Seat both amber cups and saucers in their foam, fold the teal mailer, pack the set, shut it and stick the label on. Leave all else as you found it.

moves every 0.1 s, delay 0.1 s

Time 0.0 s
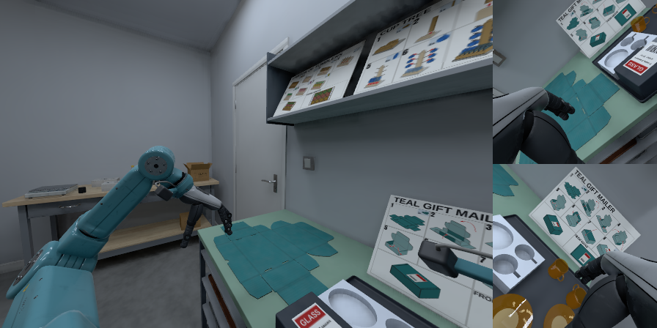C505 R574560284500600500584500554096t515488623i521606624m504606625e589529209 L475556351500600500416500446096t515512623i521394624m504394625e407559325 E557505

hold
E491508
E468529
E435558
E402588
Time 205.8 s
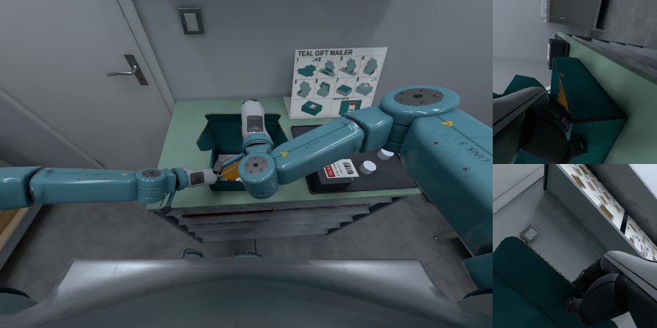C556 R501580340499560580501420560000t516546622i521557626m506558626e569552306 L467629326500577564401506492004t513462623i519444625m505442625e381559276 E500556

R500525498510500499500t501507497i499493498m500496499e495528493
R501517498505500499500t500501499i501500500m500501500e499520494
R501513499502500499500t501502499i501502500e501515495
R501512499502500499500t500503499i501500500e501514495
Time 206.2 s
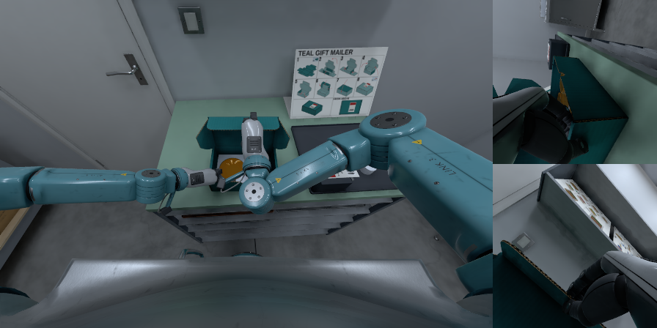C556 R501586339500551586501414551002t515542623i521559627m505560626e568560303 L467629325500577564401506492004t514462623i521444625m505442625e381559276 E500556

R500512499502500499500t500502499i500499500e500514494
R500513499503500499500t500500498i500501499m501501499e500514494
R500515501505500500500t500490500i500506499m500506499e499515493
R500516502506500500500t500494500i500500498m499500498e498516493
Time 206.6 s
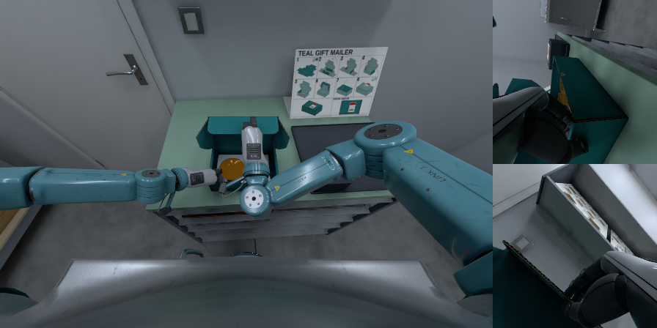C556 R501590339500545589500411545009t515540622i522563626m506564626e568566301 L467629325500577564401506492004t514462623i521444625m505442625e381559276 E500556

R500515503507500500500t500488501i499504498m499504499e498516493
R500516504508500500500t500493501m499502499e497518492
R501521509511501499500t500490501i499506498m499507499e495522488
R501524513514500499500i500504499e493524486
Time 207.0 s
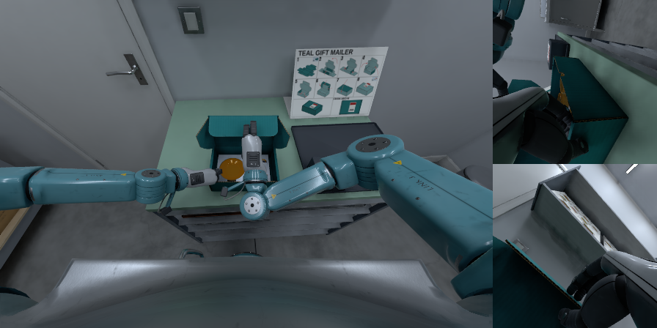C556 R501595341500532595501405532027t515529624i521570625m505572625e567573297 L467629325500577564401507492004t514462623i521444625m505442625e381559276 E500556

R501518510510500500500m498502499e495517490 Lt508469484
R501507503502500500500m499498499e501507495
R500493496491500500500i500497500m499496499e512502497
R501483490483500500500i500496500m500495499e521501496
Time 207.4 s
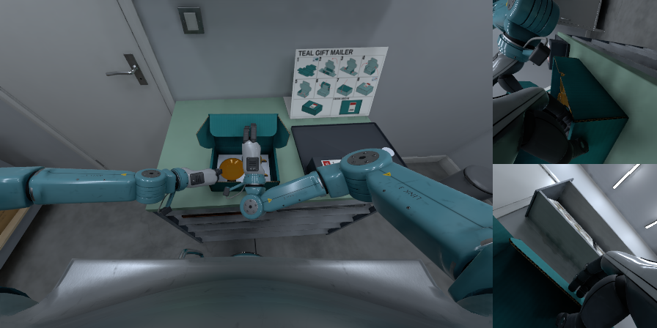C556 R501597342500528596501404528035t515525624i521574624m503576625e567578294 L467629325500577564401506492004t514462623i521444625m505442625e381559275 E500556

R501478487480500500500i500495501m500495500e521504494
R500476489479500500500m500495500e516506492 Lt506476490i499516493m500509496
R500473497479500500500i500496501m501497501e511506493 Lt502492497i500505498m500503499
R501471504481500500500i500496500m501499501e505500499 Lt500501500i500499500m500499500
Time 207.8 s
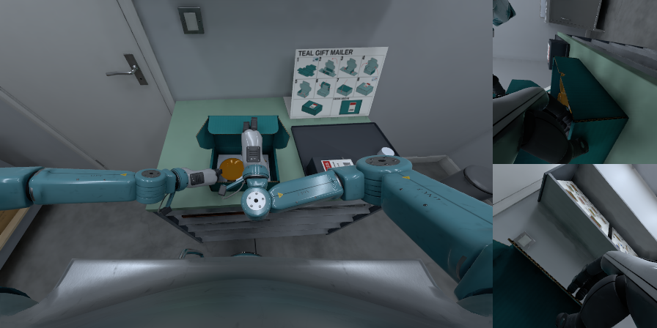C556 R501588338501555583501417555031t515524624i521570625m503570625e574580292 L467629325500577564401506492004t514463624i520444625m505442625e381559275 E500556

R500471504484500500500 Lt500501500i500499500m500499500
R500473500487499500500i500500499m500499500 Lt500499500
R501477490492499500500i500502500m500499500 Lt500499500i500500499
R503483482496499499500 L500499500t501503500i500496500m500496500
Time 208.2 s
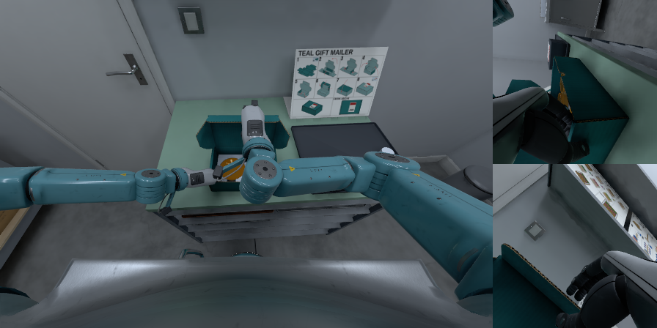C556 R502578337500570571500429570029t515524624i521568625m504570625e573577294 L467629325500577564401506492008t514465624i520442625m505441626e381559275 E500556

R505487485494496498500 L500495499t501511499i500489500m500489499
R507491494488491496500t500499500i500501500m500501500 L500491499t501505500i500495501m500496500
R510492500485489495500 L500489499t500507500i500494500m500494500
R511492501485488495500i500501500 L500488498i501497500
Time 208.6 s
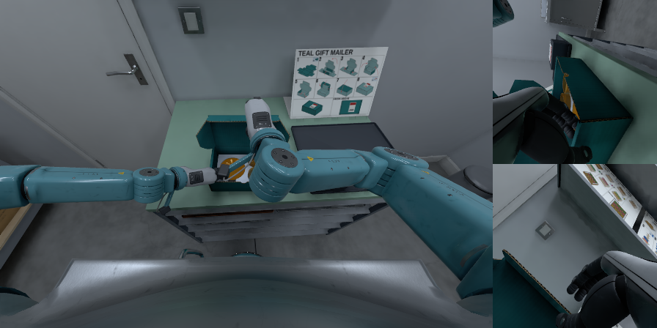C556 R505574332497580560489440579031t515524624i521570625m504570625e577574295 L467625325500577564401507492022t515472624i520435625m505434625e380557275 E500556

R511492501485488495500 L500488498
R511493501485488495500 L500488498t500502500
R511493501485488495500 L500489498i500499500
R511493501485488495500t500499500i500501500m500501500 L500489499
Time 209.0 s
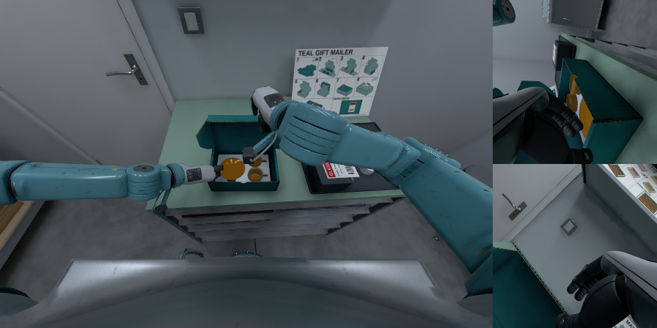C556 R509571332494591540470460587032t515523624i521570625m504570625e586568295 L467620324500577564401506492028t515475624i521432625m505431625e379554275 E500556

R511493501485488495500 L499489499e497489501
R511493501484489495500 L500488499i500499500
R510493501484489495500 L500488498
R509494501486489495500 L500489498
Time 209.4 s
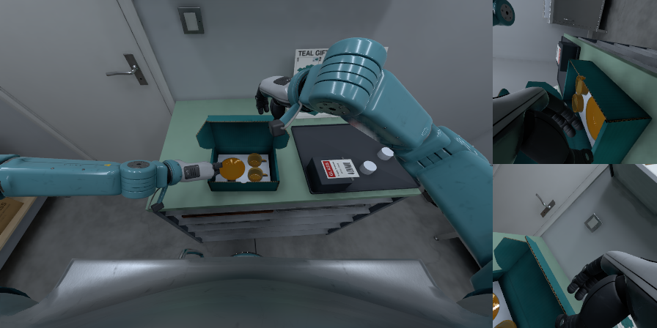C556 R514568332497598518453482587033t515523624i521571625m504571625e590562296 L466615323500577564401506492029t515475624i521431625m505431625e378550275 E500556

R506496501491492497500 L500493499
hold
hold
hold
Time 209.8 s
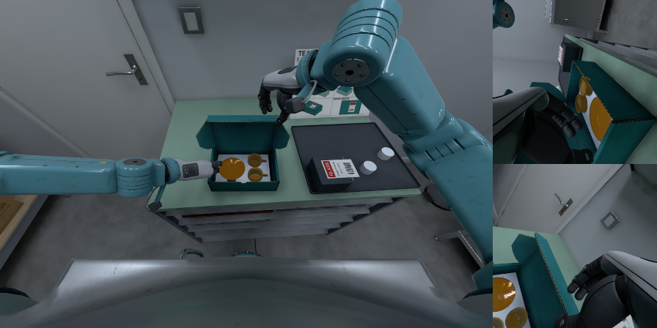C556 R515567332498599510447491584033t515523624i521571625m504571625e591560297 L467614323500577564401506492029t515475624i521431625m505431625e378549275 E500556

R504504499499500504500t500498501i500501500m500501500 L497496501495498495500t501502500i500499500m500498500
R509508498497500508500t500497501i500503500m500502500 L494492502489495491500t501503500i500498500m500497500
R512510498496499510500t500498500m500502500 L493490503486494489500i500498500
R512511498497499509500t500498500m500502500 L494491503486494489500t500503500i500497500m500497500
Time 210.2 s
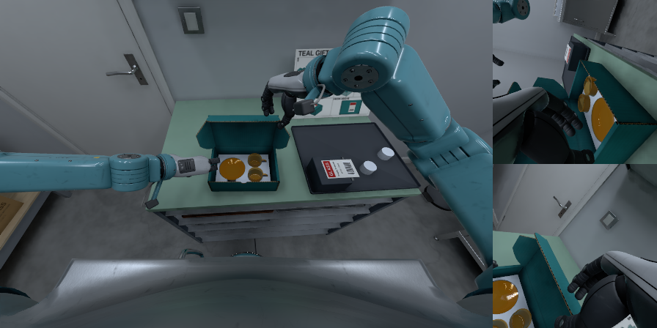C556 R518570331489599507447489584038t515520625i521573625m504573625e596564292 L465611323505584554402515485034t515477624i521429625m505428625e376545273 E500556

R512511498497499509500i500501500m500502500 L494491502486494489500
R511511497497499510500t500498500i500502500m500502500 L493491502486493489500t500503500i500497500m500498500
R512510497496499510500m500502500 L493491502486493489500
R512510498496499509500t500498500i500502500m500502500 L493491502487494489500t500503500i500497500m500498500
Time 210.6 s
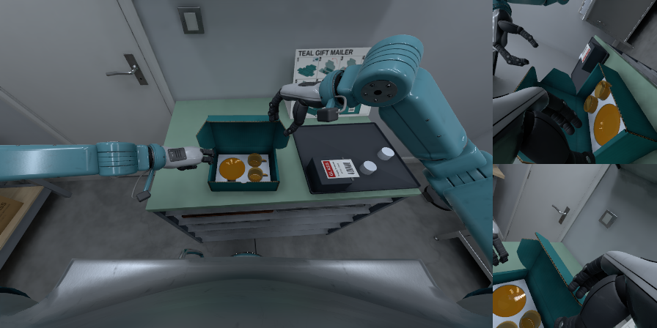C556 R522574330475597502448485584041t515519624i521575625m504575625e604569283 L462608323515592537408526472039t515480624i521426625m505426625e374540271 E500556

R511511499497499509500t501498500i500502500m500502500 L493491503487494489500
R511511498497499509500t501498500m500502500 L493492503486494489500t500503500i500498500m500497500
R512511497496499510500t500497500i500502500m500502500 L494492502486494489500
R512511498496499510500i500502500m500502500 L493492503487493489500t500503501i500498500m500497500
